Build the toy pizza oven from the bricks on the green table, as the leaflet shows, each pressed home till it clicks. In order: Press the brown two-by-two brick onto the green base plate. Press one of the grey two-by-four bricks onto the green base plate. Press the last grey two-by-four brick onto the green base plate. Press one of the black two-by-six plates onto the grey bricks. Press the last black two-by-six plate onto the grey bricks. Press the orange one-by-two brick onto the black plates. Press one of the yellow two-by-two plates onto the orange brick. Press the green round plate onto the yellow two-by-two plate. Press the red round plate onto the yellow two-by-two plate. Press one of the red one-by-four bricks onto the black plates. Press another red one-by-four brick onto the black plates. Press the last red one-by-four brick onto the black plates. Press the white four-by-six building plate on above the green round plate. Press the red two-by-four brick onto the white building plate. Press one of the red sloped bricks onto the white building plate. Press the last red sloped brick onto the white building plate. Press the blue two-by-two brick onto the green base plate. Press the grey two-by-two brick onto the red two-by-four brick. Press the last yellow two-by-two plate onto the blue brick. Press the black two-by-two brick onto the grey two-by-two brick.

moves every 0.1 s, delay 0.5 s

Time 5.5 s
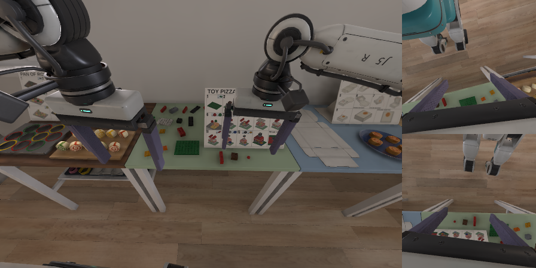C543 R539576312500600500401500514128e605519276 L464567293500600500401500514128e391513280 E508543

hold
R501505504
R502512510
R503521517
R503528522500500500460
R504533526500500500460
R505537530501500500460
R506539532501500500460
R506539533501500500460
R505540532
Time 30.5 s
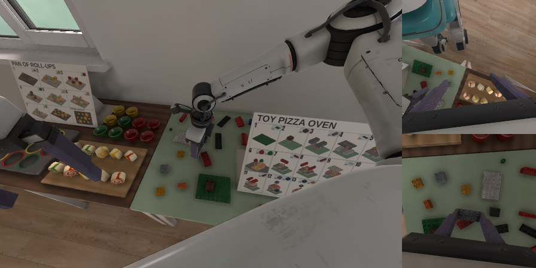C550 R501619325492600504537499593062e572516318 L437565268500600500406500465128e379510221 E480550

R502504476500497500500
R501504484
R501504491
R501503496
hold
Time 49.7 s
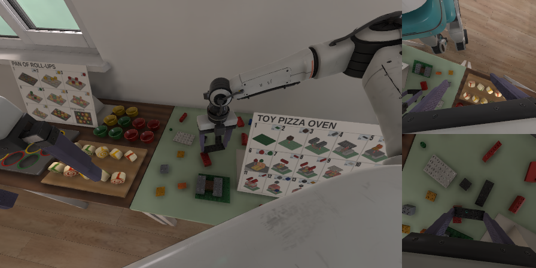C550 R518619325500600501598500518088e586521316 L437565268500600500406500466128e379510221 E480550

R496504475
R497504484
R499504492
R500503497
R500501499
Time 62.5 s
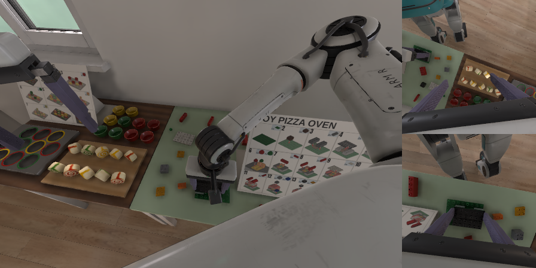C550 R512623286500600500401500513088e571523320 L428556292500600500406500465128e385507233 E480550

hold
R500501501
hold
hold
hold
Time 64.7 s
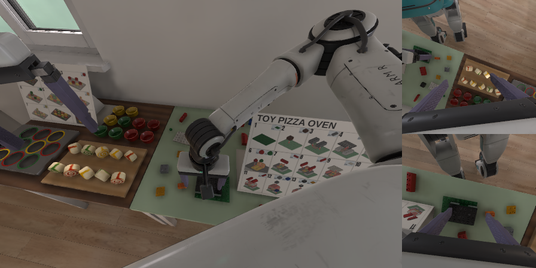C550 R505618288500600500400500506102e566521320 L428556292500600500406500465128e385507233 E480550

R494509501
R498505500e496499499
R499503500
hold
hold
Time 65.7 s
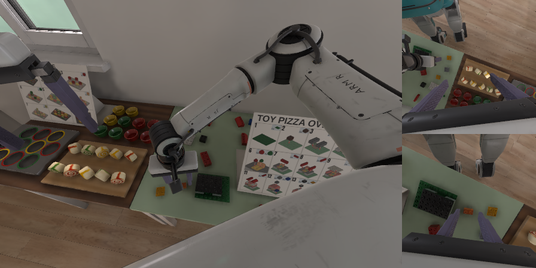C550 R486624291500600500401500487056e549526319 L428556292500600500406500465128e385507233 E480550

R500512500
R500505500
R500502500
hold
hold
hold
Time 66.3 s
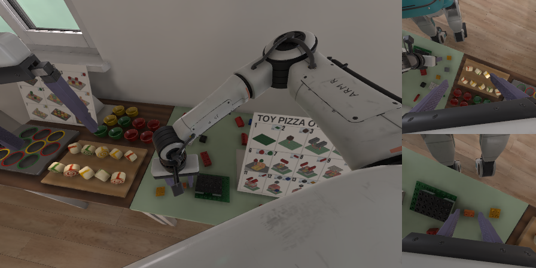C550 R487629291500600500401500489056e548529319 L428556292500600500406500465128e385507233 E480550

R500499500500500500463
hold
hold
hold
hold
hold
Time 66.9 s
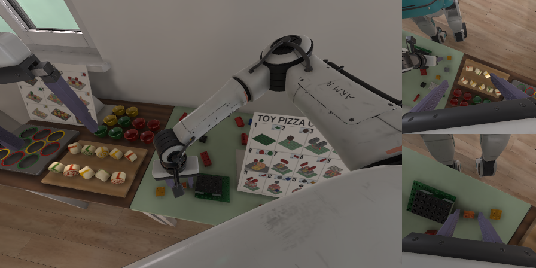C550 R487631291500600500401500489056e548530319 L428556292500600500406500465128e385507233 E480550

hold
hold
R501496500
R502487500
R507478501500502500500
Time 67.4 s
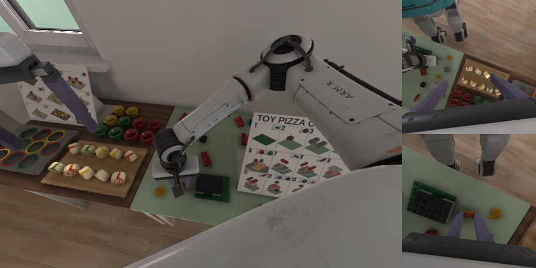C550 R487630291500600500401500489030e548530319 L428556292500600500406500465128e385507233 E480550

R516472501500506500500
R526472502500510500500
R536476502500512500500
R539486503500512499500
R537498503499510499500
R530507502499506499500e526500497
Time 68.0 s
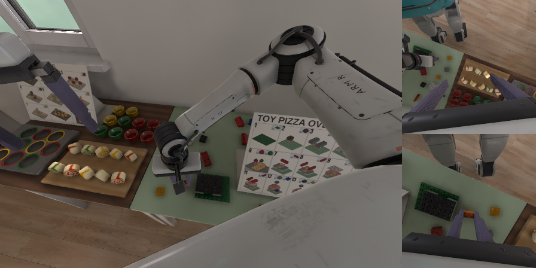C550 R489623291500600500400500491030e551526319 L428556292500600500406500465128e385507233 E480550

R520511502500503499500
R511511501
R505508500
R501504500
R500502500
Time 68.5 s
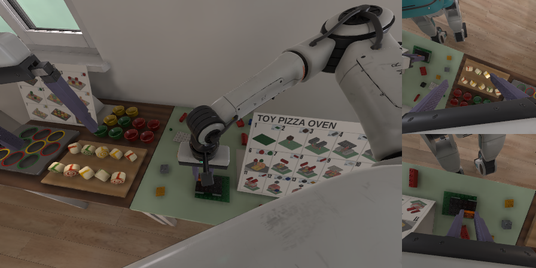C550 R506615293499600500401499510030e572520319 L428556292500600500406500465128e385507233 E480550

hold
hold
hold
hold
hold
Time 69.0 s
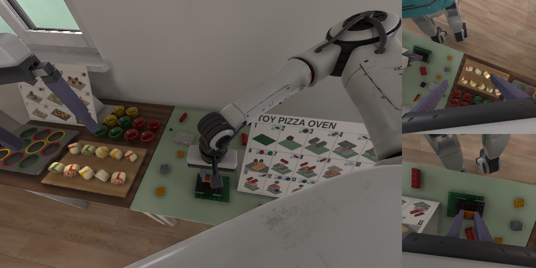C550 R512620293500600500401500513030e576521319 L428556292500600500406500465128e385507233 E480550

hold
R500501500
R501503500
R501504500
R500503500
R500503500
R500504500
R500505500
R500506500
R500505500
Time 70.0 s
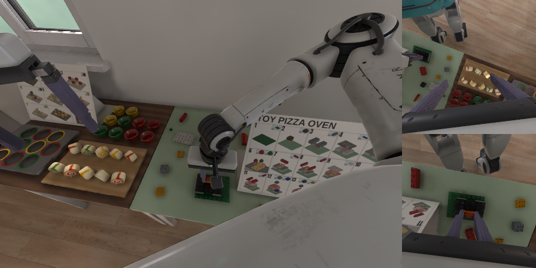C550 R513621293500600500401500513030e576522319 L428556292500600500406500465128e385507233 E480550

hold
hold
R500502500
R500501500500500500514
R500500500
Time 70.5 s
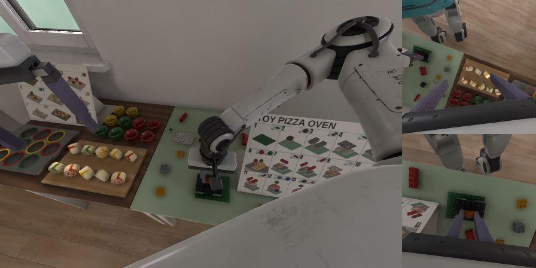C550 R513623293500600500401500513030e575523319 L428556292500600500406500465128e385507233 E480550

hold
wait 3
R500498500
R500491500
R500483500
R501476498
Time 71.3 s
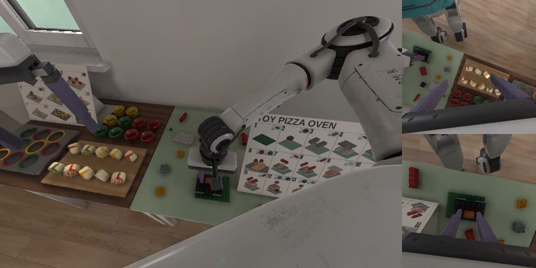C550 R513622293500600500401500513044e576523319 L428556292500600500406500465128e385507233 E480550

R502474496
R501478498
R500483501
R499490503e503492498
R498496503e500495499
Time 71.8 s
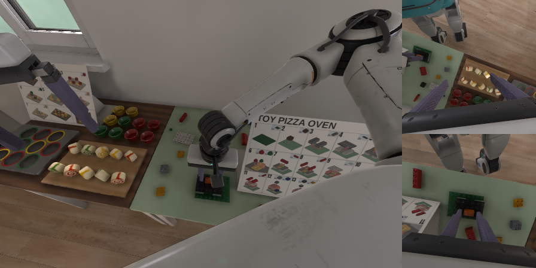C550 R513617293500600500401500513044e577521319 L428556292500600500406500465128e385507233 E480550

Re500498500
hold
hold
B499500498
R500500500 B498500491
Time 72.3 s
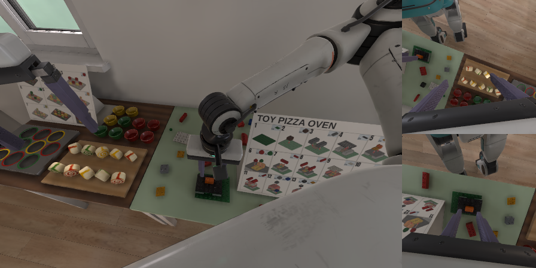C550 R513608293500600500401500513044e580515317 L428556292500600500406500465128e385507233 E480550

B497500482
B495500472
R501500500 L501500501 B492500463
B490500454
B489501447
B488501440
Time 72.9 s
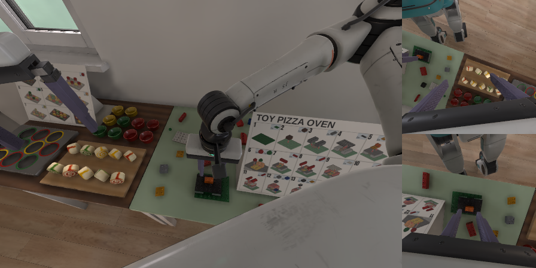C550 R513607293500600500401500513044e579514317 L428556292500600500406500465128e385507233 E480550

B487501434
L501500500 B486501429
R501500500 B485501426
B485501423
B484501421
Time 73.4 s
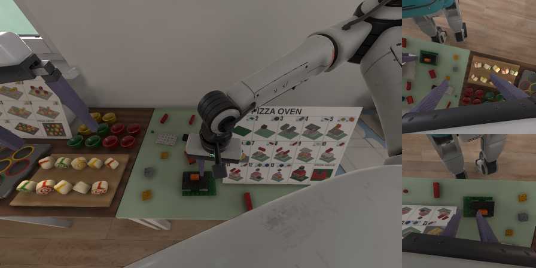C550 R513607293500600500401500513044e579514316 L428556292500600500406500465128e385507233 E480550

B484501421
B484501422
B485501424
B486501428
B486501432
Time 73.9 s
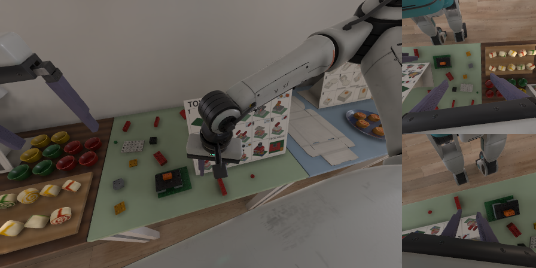C550 R513607293500600500401500513044e580514316 L429556292500600500406500465128e385507234 E480550

R500500500500500500500 B487501438
B489501444
B491501451
R499500500 L499500500 B492500459
B493500468
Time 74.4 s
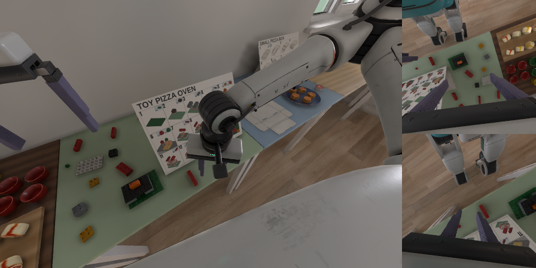C550 R513607293500600500401500513044e580514316 L428556292500600500406500465128e385507234 E480550

B495500477
R499500500 B497500487
L498501500
hold
hold
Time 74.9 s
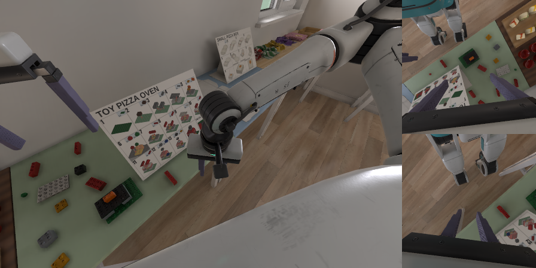C550 R513607293500600500401500513044e580514316 L428556292500600500406500465128e385507233 E480550

L501500500
hold
hold
hold
E504500
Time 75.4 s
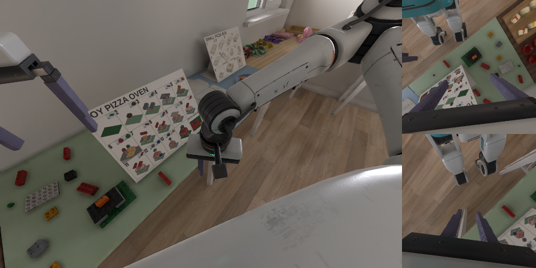C550 R513607293500600500401500513044e580514316 L428556292500600500406500465128e385507233 E480550

E523500
E553500
E586500
E608500
E614500
E602500
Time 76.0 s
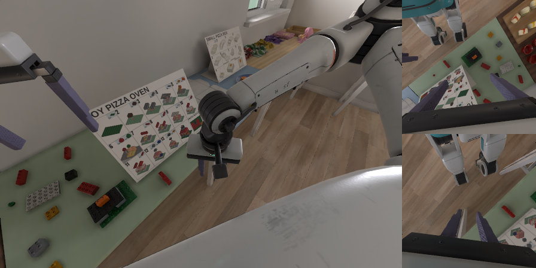C550 R513607293500600500401500514044e580514316 L429556293500600500406500466128e385507234 E481550

E573500
hold
hold
hold
hold
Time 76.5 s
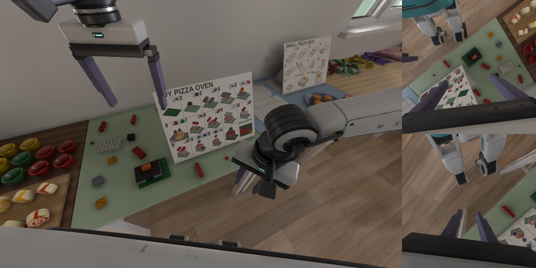C550 R544607281500600500419500559044e613514269 L469556321500600500401500515128e403507291 E509550

hold
hold
hold
R507493501 L493508502500499500500
R514485502 L486517504500498500500
R521478502 L479524505500495500500
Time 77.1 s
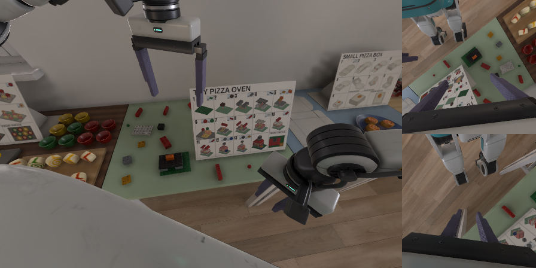C550 R553607273500600500432500573044e619514248 L488556326500600500406500534128e417507309 E520550

R527474503 L475530507500492500460
R531469504 L470535508500490500460
R533466504 L467538509500489500460
R534465504 L466539509500489500500
R535465504e508494471 L466540509500489501460e475517484
R536465505e505494475 L466540509500488501460e477515483
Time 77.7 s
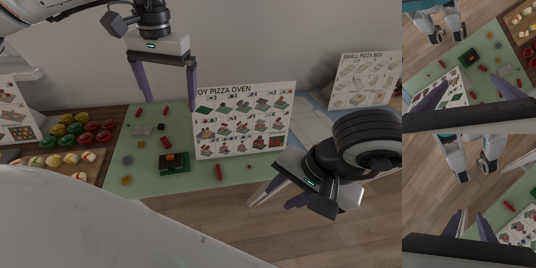C550 R561600274500600500432500573044e624512241 L481564328500600500404500528128e411511308 E520550

R536465505 L466539509501488500468
R535465504 L466539509501489500500
R534465504 L466539509500489500500
R531469504 L466540510500489500500
R526474503 L467540509500489500500
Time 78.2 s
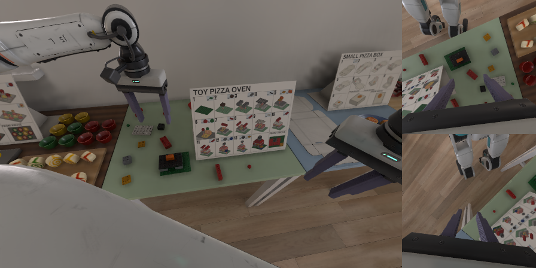C550 R579581276499600501432499573044e631510222 L462586333500600500400500508088e396523301 E520550

R520480503 L471535508501490500500
R515486503 L476530506501492501500
R510491502 L482524504500495501500
R505495501 L488518504
R502498500 L493512502
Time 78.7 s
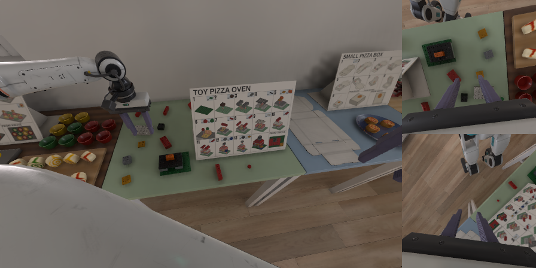C550 R596563278499600500432499573044e633509213 L445606337500600500401500488056e386531292 E520550

L497507501
hold
hold
hold
L504504500501501500500
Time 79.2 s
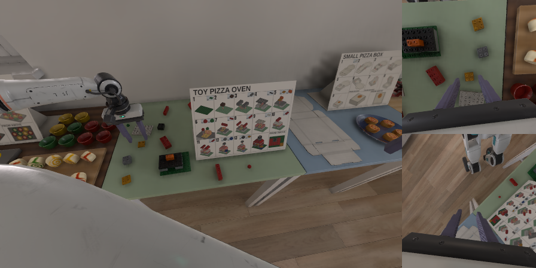C550 R604556279500600500432500573044e632508212 L433622341500600499403500475056e384535288 E520550

L507507500500502499500
L508509499500502500500
L507509500500502500500
L504510500
L501510500e502498504
L500507500
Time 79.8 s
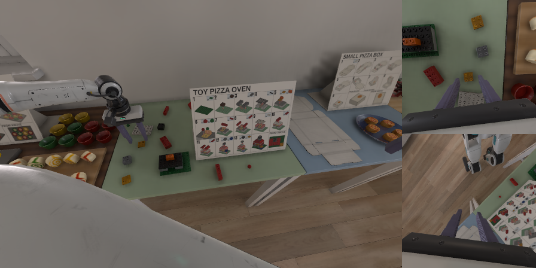C550 R604556279500600500432500574044e632508212 L433624341500600500403500476056e384535288 E520550

L500503501
hold
hold
hold
L500500500500500500460
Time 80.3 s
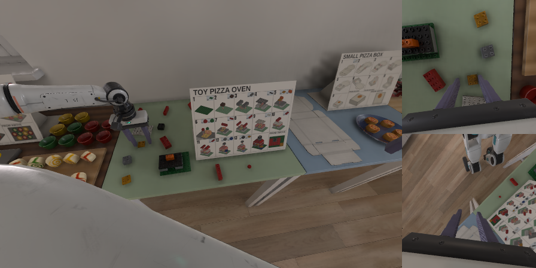C550 R604556279500600500432500573044e632508212 L436630341500600500402500479056e386536291 E520550

L500500500500500500460
L500500500500500500460
hold
L500500500500500500467
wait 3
L502496498
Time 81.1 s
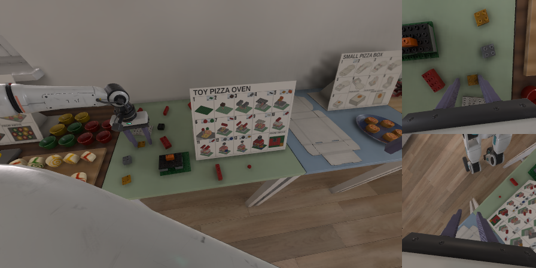C550 R604556279500600500432500574044e632508212 L436631341500600500402500479046e386536292 E520550

L505490496
L510484492
L518482485500501500500
L525481480
L530479476500501500500
L532479474499501500500
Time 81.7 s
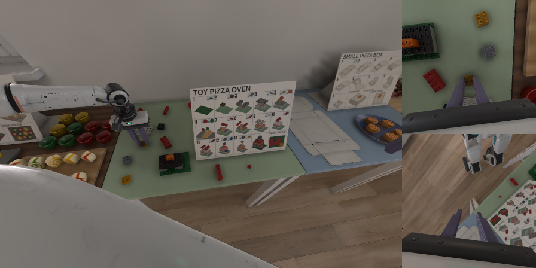C550 R604556279500600500432500574044e632508212 L437629340500600500402500479024e386536291 E520550

L532479474499501500500
L533482474499502500500
L534488473e516493517
L533495474e517493518
L529502476500501499500e517497516
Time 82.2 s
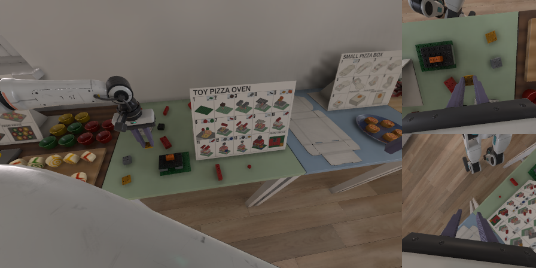C550 R604556279500600500432500574044e632508212 L447620332500600501402500480024e386534291 E520550

Re499498499 L523506481
L516508487
L510508492
L505507496
hold
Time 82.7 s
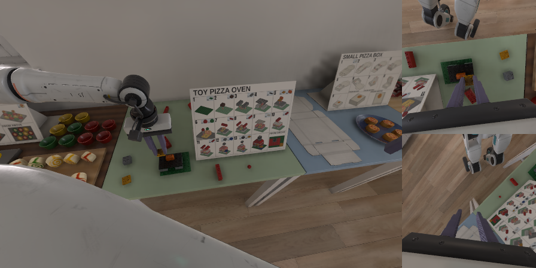C550 R604556279500600500432500573044e632508212 L467612316500600501402500482024e394531300 E520550

L500501500
hold
hold
hold
hold
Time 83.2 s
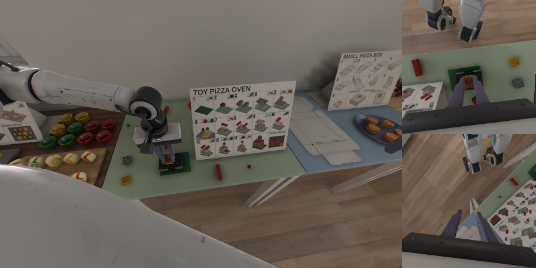C550 R604556279500600500432500573044e632507212 L474616311500600500401500483024e400531305 E520550

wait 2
L500506501
L501512502
L501513502499501500500
L500511502
L499508501500500500500
L500506501
L500506501
L500509501
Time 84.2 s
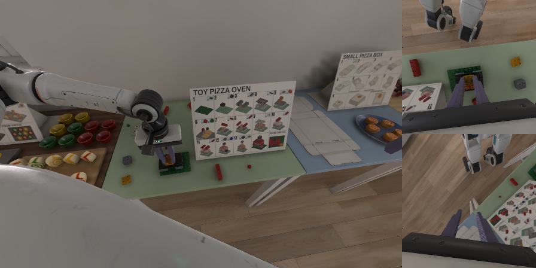C550 R604556279500600500432500574044e632507212 L474618311500600500401500483024e401533306 E520550

L500509501
hold
hold
L500504501
L500501501500500500514
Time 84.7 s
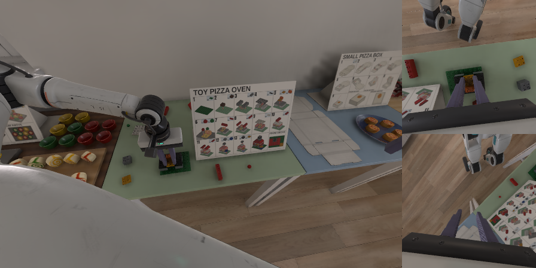C550 R604556279500600500432500574044e632508212 L474622312500600500401500484024e402534306 E520550

hold
L500500500
hold
L500498500
L500490500
L498483502
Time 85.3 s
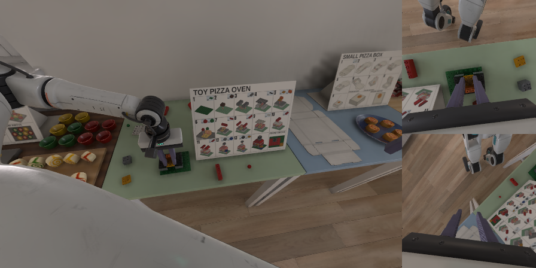C550 R604556279500600500432500574044e632508212 L474622312500600500401500484024e402534306 E520550

L488484511500497500500
L477489521500495500500
L468493528500492500500
L464496532500490500500
L462497533500489500500
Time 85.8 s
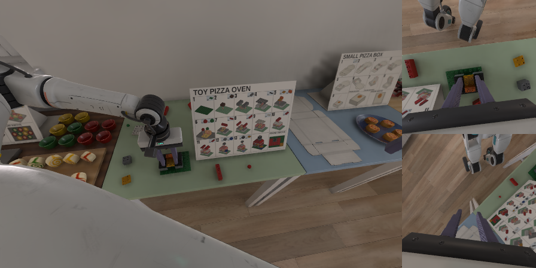C550 R604556279500600500432500574044e632507212 L474621312500600500401500484038e401534306 E520550

L462497533500489501500
L462498533500489501500
L462499533501488501500e493498491
L463501533501488500500e496498494
L463503534501489500500e499499498
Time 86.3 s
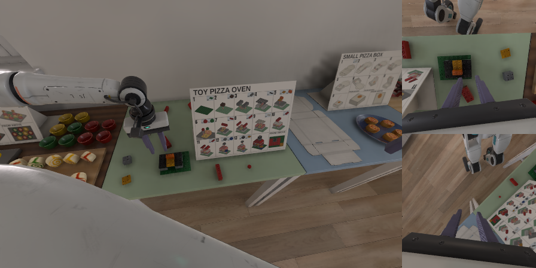C550 R604556279500600500432500573044e632507212 L460615323501600500404501472038e391533297 E520550

L462506534501489501500
L463507533500489501500
L463509533500489501500
L464510532501489500500
L468510529501490500500
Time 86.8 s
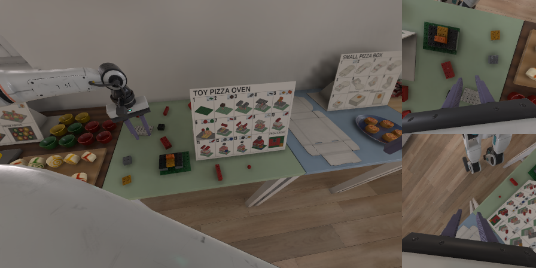C550 R604556279500600500432500573044e632508212 L441614340500600500411500454038e386533291 E520550

L473510524501492501500
L481509519501496501500
L487508513
L492506508
L496505504
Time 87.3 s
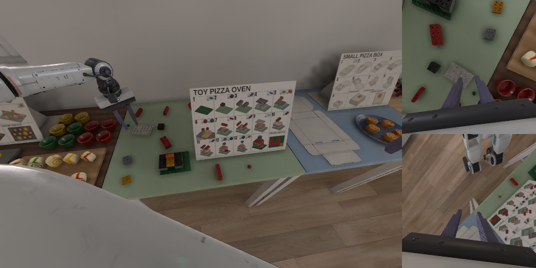C550 R604556279500600500432500574044e632507212 L418618360501600499425500434038e388534294 E520550

hold
hold
hold
hold
hold
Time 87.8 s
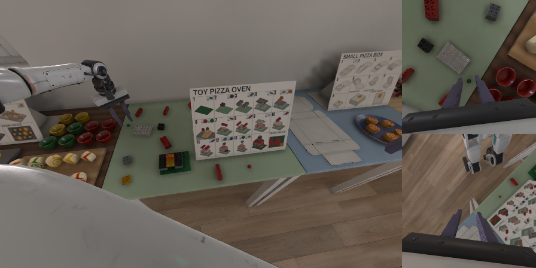C550 R604556279500600500432500574044e632507212 L408623369500600500430500429038e393536299 E520550

L498507504
L496515507
L497516505
L499512502
L500507500
L500503500
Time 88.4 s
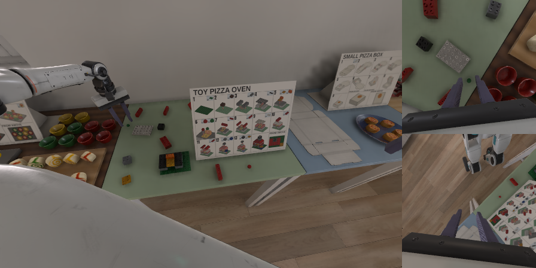C550 R604556279500600500432500574044e632507212 L408624369500600500430500429038e393536299 E520550

hold
hold
L500500500500500500461
hold
hold
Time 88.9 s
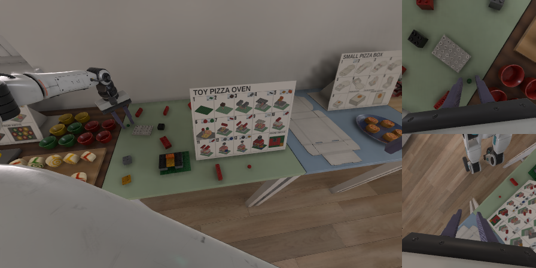C550 R604556279500600500432500573044e632507212 L407630371500600500430500429038e395539301 E520550

hold
hold
hold
L501499500
L504494497
L508487492
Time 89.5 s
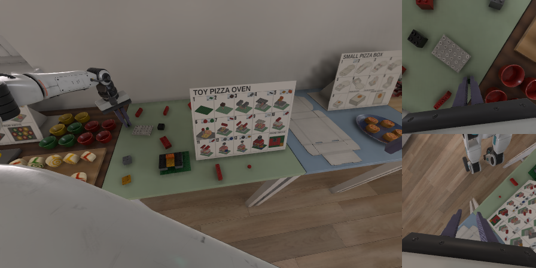C550 R604556279500600500432500574044e632507212 L407630371500600500430500429008e395539301 E520550

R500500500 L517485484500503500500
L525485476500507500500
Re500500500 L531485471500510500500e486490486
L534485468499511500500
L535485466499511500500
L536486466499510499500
